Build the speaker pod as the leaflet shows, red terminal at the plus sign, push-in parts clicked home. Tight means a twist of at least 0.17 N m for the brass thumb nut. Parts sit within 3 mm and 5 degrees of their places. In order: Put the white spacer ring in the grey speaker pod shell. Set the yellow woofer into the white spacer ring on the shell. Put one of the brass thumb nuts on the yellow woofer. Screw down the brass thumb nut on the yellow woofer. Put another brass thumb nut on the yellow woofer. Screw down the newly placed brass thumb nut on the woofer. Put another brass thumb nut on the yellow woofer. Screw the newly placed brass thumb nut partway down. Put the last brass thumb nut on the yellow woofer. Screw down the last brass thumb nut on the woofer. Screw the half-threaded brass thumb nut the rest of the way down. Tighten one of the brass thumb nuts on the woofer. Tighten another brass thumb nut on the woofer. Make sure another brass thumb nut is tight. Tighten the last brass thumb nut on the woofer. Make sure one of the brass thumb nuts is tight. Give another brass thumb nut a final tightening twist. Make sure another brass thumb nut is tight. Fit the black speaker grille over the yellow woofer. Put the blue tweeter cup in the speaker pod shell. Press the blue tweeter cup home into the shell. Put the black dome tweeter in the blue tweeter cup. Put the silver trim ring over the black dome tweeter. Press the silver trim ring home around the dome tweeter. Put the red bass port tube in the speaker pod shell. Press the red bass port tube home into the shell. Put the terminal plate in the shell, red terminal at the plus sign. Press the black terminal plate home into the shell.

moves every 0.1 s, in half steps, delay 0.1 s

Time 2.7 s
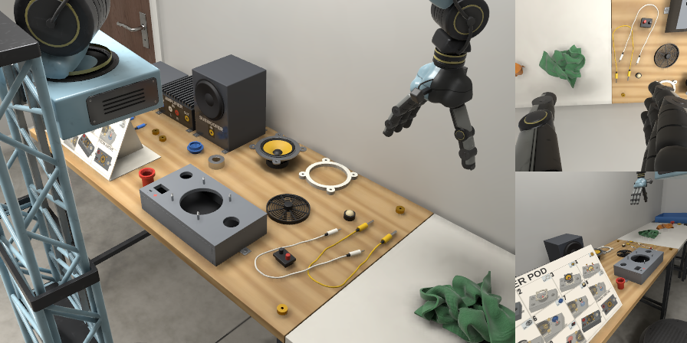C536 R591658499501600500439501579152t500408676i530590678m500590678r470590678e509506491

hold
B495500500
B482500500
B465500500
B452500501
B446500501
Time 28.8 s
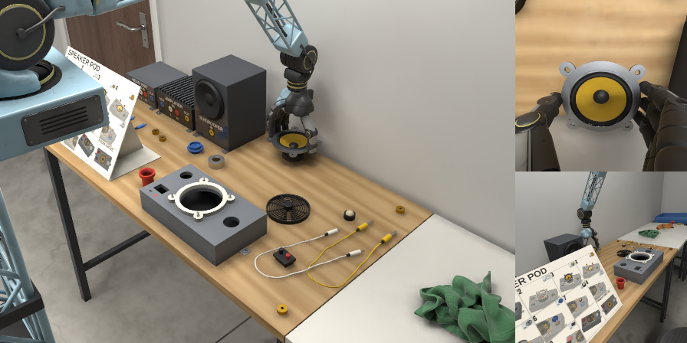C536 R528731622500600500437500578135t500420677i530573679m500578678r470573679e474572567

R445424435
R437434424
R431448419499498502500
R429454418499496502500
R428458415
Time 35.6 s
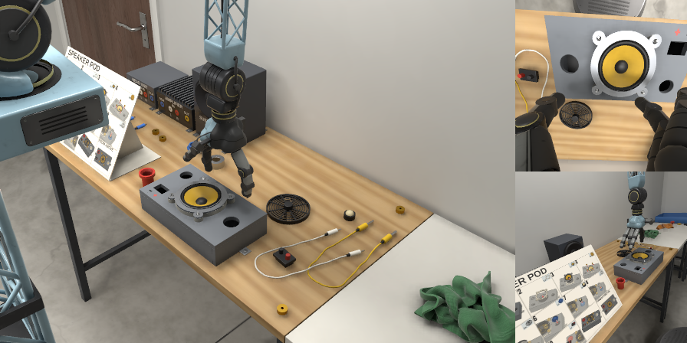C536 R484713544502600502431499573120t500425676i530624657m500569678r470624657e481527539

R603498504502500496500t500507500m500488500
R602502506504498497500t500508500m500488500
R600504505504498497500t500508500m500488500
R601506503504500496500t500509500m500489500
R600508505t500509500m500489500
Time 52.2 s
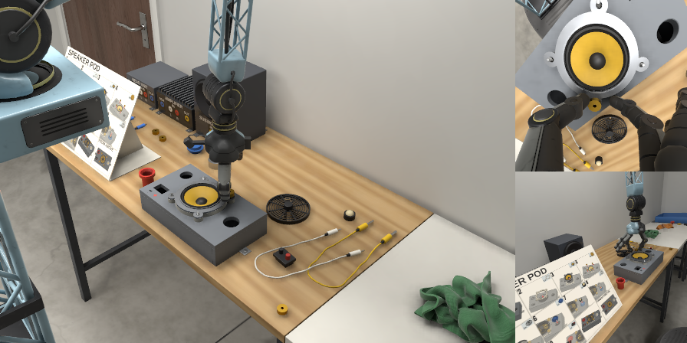C536 R476722547501600500502500600031t500470676i530625657m500525678r470625657e482537546

R519502467t500503499
R544502475
R537500494t500499500
R516500504
hold
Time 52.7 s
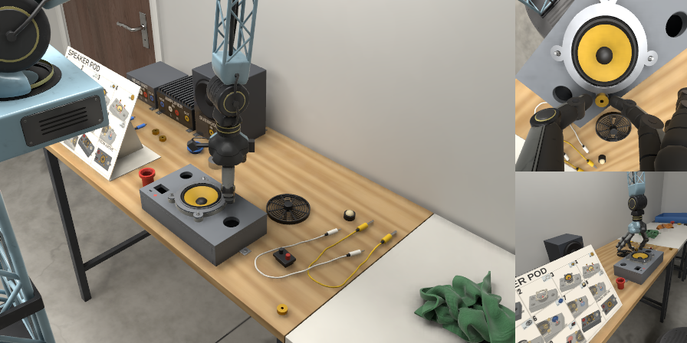C536 R481722543500600500502500600029t500472675i530625657m500525678r470625657e485537541

hold
hold
R479500501
R463500497
R460498482
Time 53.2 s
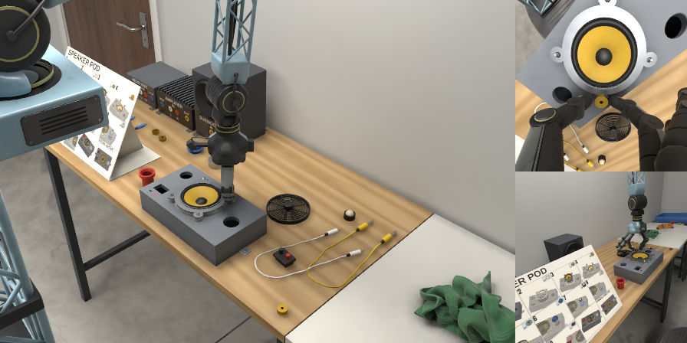C536 R478722542500600500502500600030t500472675i530625657m500525678r470625657e485537542

R477498471
R513502478
R547508495
R572510500
R585508495
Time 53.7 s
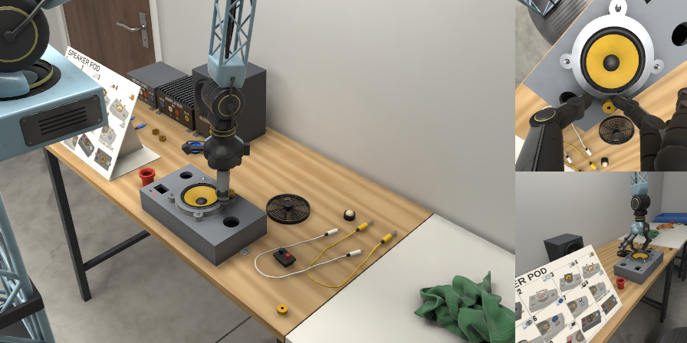C536 R482723539500600500502500600037t500472675i530625657m500533679r470625657e487538538

R560504523m500491499
R521500560
R470496556m500499500
R436496522m500501500
R425492498
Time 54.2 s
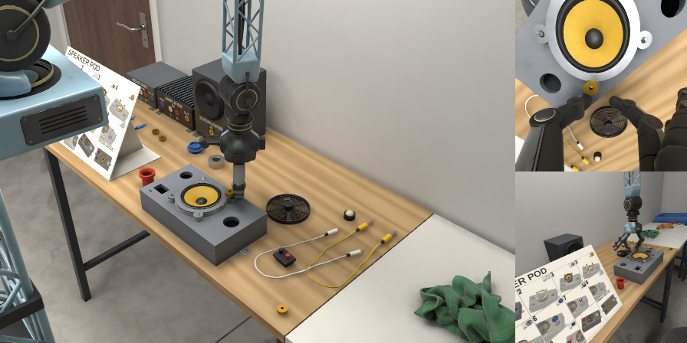C536 R485723547501600500502500600033t500468676i530625657m500525678r470625657e484538543

R422490499t500504500
R448492479t500507499
R481498444t500506499e529502459
R526506444t500502500e538506450
R555508476e530506462
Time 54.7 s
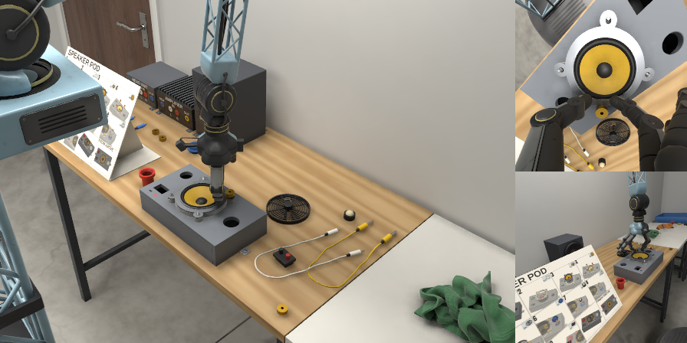C536 R476722538500600500502500600029t500473676i530625657m500526678r470625657e486537540

R572508500
R585510500m500494499
R560506523m500491498
R521500555500502500500m500495499
R469496558m500499500
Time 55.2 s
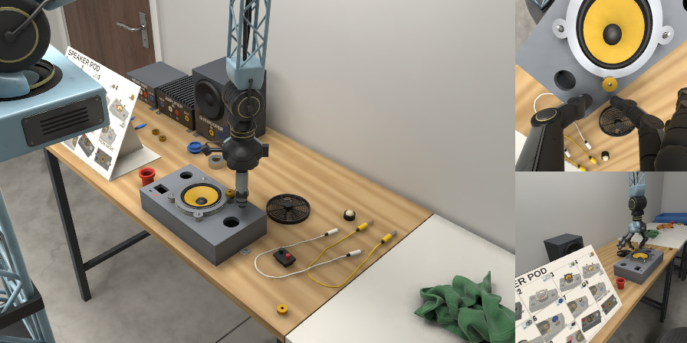C536 R490723543500600500503500600029t500473676i530625657m500525678r470625657e487538539

R436496526
R426492501
R420490498
R448492479t500507498m500501500
R480498446t500506498
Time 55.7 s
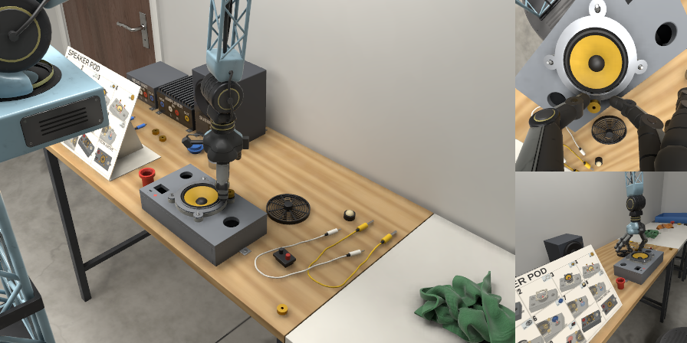C536 R475722545501600500502500600031t500471677i530625657m500525678r470625657e482537545

R524506443t500502499
R553508475
R572508500
R587510501m500495500
R563506522m500491499
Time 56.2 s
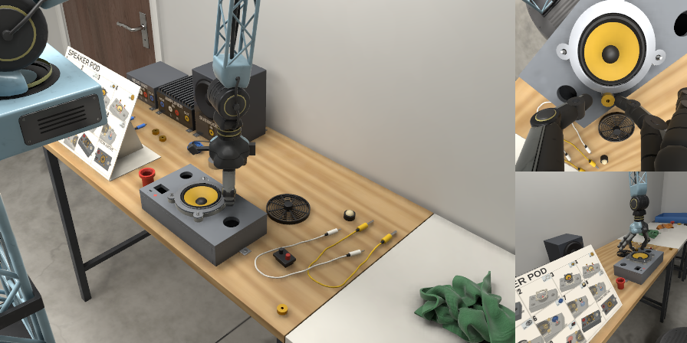C536 R486724539500600500502500600033t500473676i530625657m500529679r470625657e489538536

R524500555
R469496558m500499500
R433496527
R424492500
R420490498
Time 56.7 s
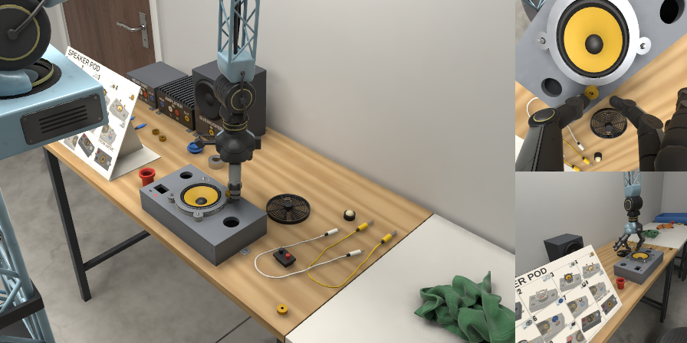C536 R481723545500600500503500600035t500466677i530625657m500525678r470625657e483538544

R448492479t500507499
R482500446
R526506444t500502500
R555508474
R572508498
